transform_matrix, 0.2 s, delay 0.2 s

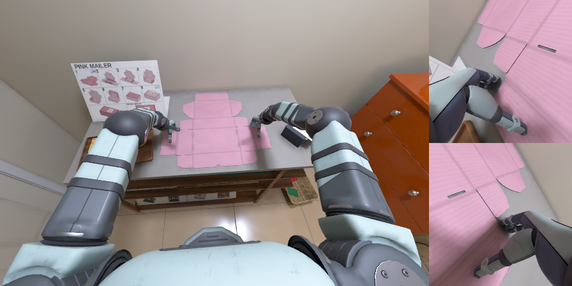R 649 -266 820, -16 -2 -99, 98 13 -16, 81, tips 13 -10 103, 18 89 104, 3 90 105, -11 90 102. L 649 181 820, -16 1 -99, -98 13 16, 81, tips 13 10 103, 18 -89 104, 3 -90 105, -11 -90 102. Base. Head -4 56. Camera 126 -6 1493, 56 -4 -83, -7 -100 0
right matrix: -0.135 0.978 -0.162 0.649 0.991 0.135 -0.016 -0.266 0.007 -0.162 -0.987 0.820; gripper: 0.081; thumb: 0.013 -0.010 0.103; index: 0.018 0.089 0.104; middle: 0.003 0.090 0.105; ring: -0.011 0.090 0.102
left matrix: -0.131 -0.978 -0.160 0.649 -0.991 0.131 0.012 0.181 0.009 0.160 -0.987 0.820; gripper: 0.081; thumb: 0.013 0.010 0.103; index: 0.018 -0.089 0.104; middle: 0.003 -0.090 0.105; ring: -0.011 -0.090 0.102
base: 0.000 0.000 0.000
head: -0.070 0.976

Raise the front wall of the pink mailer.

right matrix: -0.135 0.976 -0.172 0.617 0.991 0.135 -0.015 -0.267 0.008 -0.172 -0.985 0.817
left matrix: -0.131 -0.977 -0.170 0.618 -0.991 0.131 0.012 0.181 0.010 0.170 -0.985 0.817
